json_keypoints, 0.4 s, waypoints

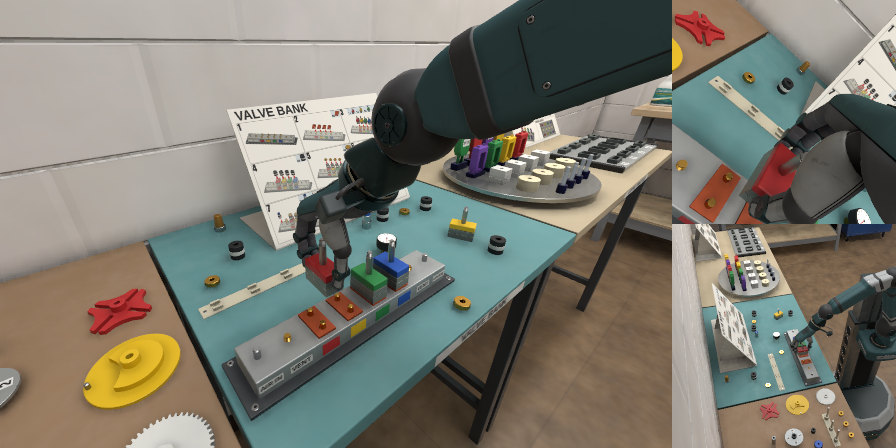R 146 -498 106, 5 0 -100, 8 -100 1, 47, tips 16 14 125, 21 76 126, 4 76 126. Base. Camera 318 -196 360, -48 -74 -47, -83 55 -2
{"arm": {"points": [140.5, -498.0, 226.0, 143.3, -464.8, 105.9, 148.5, -531.7, 106.3], "thumb": [15.7, 13.8, 124.6], "index": [21.0, 76.0, 125.7], "middle": [4.1, 75.8, 125.5]}, "base": [0.0, 0.0, 0.000]}

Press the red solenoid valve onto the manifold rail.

{"arm": {"points": [165.3, -480.1, 213.9, 167.9, -453.6, 94.0, 174.5, -505.4, 94.0], "thumb": [17.0, 28.0, 123.2], "index": [20.5, 67.1, 124.3], "middle": [4.7, 70.8, 124.2]}}
